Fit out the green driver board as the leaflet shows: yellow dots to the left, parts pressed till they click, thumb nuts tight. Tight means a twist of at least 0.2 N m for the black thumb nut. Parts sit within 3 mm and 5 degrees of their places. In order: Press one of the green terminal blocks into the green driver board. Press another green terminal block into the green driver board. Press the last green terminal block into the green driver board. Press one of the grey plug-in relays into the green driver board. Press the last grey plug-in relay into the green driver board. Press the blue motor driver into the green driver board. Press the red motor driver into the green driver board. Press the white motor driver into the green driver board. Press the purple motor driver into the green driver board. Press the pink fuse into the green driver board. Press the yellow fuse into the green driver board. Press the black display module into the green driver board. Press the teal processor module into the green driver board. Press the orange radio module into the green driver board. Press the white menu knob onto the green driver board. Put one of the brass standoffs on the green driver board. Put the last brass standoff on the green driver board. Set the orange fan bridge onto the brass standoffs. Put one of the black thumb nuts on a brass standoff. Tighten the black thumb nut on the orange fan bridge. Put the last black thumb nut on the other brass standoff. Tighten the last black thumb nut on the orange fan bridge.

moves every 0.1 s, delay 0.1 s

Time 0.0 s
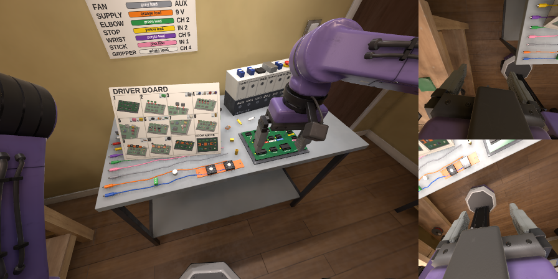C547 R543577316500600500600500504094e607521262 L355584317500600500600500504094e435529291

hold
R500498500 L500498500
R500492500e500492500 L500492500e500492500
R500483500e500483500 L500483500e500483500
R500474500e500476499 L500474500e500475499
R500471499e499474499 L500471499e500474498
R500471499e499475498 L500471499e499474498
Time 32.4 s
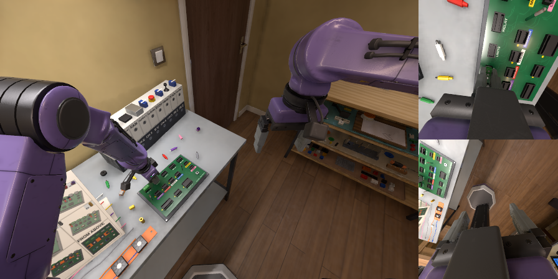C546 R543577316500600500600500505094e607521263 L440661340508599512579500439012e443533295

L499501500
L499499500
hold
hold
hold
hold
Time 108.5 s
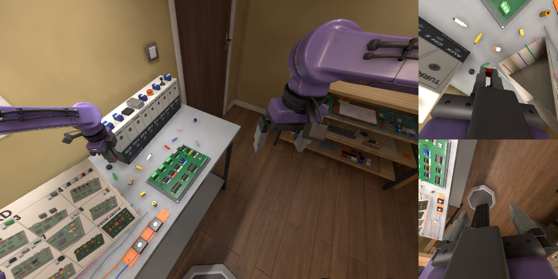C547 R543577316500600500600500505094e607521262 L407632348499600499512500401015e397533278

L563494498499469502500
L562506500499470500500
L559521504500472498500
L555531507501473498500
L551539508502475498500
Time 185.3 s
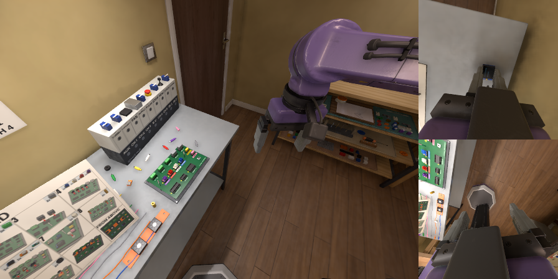C547 R543577316500600500600500505094e607521262 L298665270486599490415494553025e371562258

L507459506500507499500
L517456515501512498500
L527457523502516496500
L537463530503520495500
L543469534503522495500e520461495
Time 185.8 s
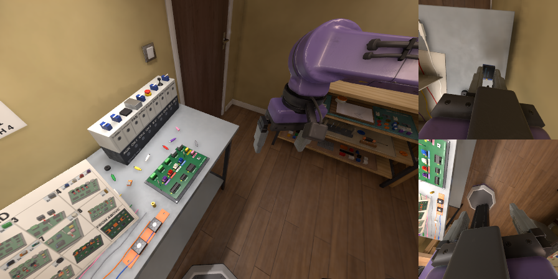C547 R543577316500600500600500505094e607521262 L305646276488599495425494566025e376545259

L547474536503524495500
L548476537502525496500
L548477537501526496500
L548479537500527496500
L549480538500527497500
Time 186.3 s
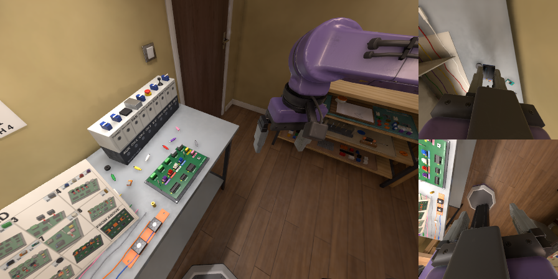C547 R543577316500600500600500505094e607521262 L326634292493600502455495589025e386529257

L549482538499527497500
L550483537498527498500e518485504
L550484537498527499500e517487504
L550483537499526500500
L549483536499525500500
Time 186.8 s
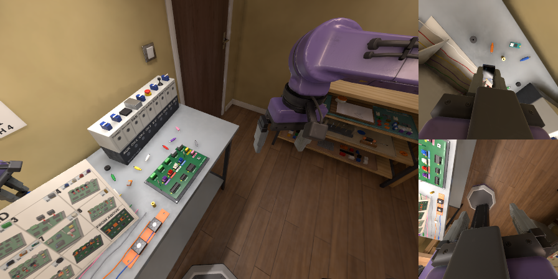C547 R543577316500600500600500505094e607521262 L349626309496600502497498600025e395520259

L550483535499525500500
L550483535499526500500
L551484534500526500500
L552486533501526499500
L553489532501526499500e509497505
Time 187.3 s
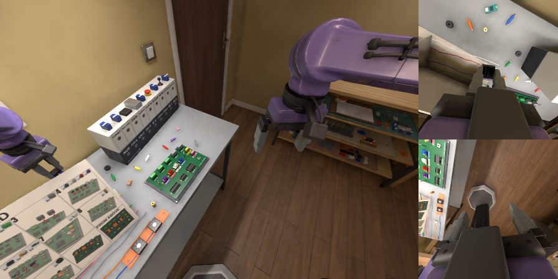C547 R543577316500600500600500505094e607521262 L372618326496600502537500593025e404516262

L554492531501526499500e508500507
L556497529501526499500e508502511
L557501527500526499500
L558506525500526499500
L558509522500526499500
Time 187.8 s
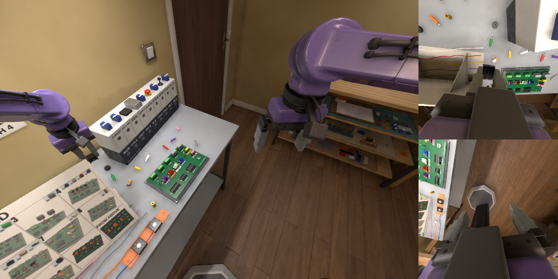C547 R543577316500600500600500505094e607521262 L398616339498600504572499569025e409515267

L559513519501525499500
L559515517501525500500
L558518515501524500500
L558519514501524500500e516512522
L558521512501525500500e516513522
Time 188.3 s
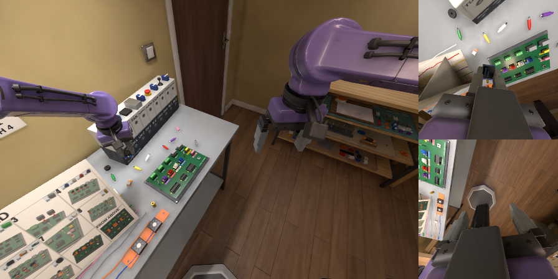C547 R543577316500600500600500505094e607521262 L425623348500600505594499535025e417518277

L558523511502525500500e518514522
L557524511503526500500e521516523
L556526511503526500500e522518522
L557526511504526500500e523520522
L557527510504525499500
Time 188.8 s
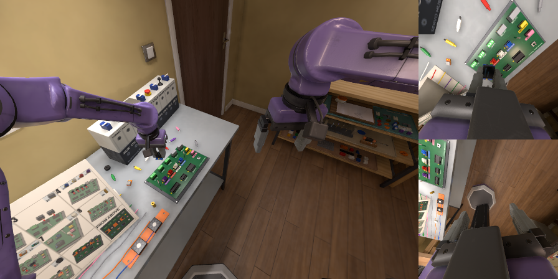C547 R543577316500600500600500505094e607521262 L452634353501600507600499493025e426525287

L555528510505525499500
L551531509505524499500
L542535507505521498500
L530537504504517498500
L517533502503512499500
